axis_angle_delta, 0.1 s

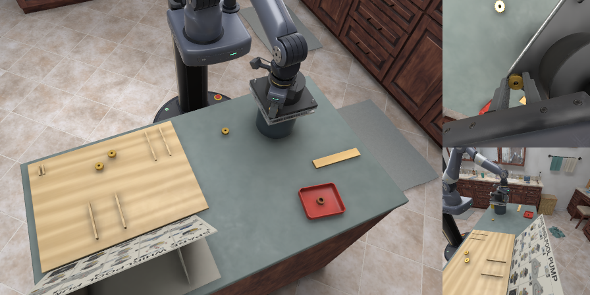R 573 62 1033, 0 0 -100, -80 60 0, 25. Base. Camera 1113 -318 1782, -51 21 -83, 33 94 3

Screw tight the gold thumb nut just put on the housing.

position: 0.0 0.0 -0.1; rotation: 0.01 0.12 -0.99 0.4; gripper: 4.2
base: 0.0 0.0 0.0
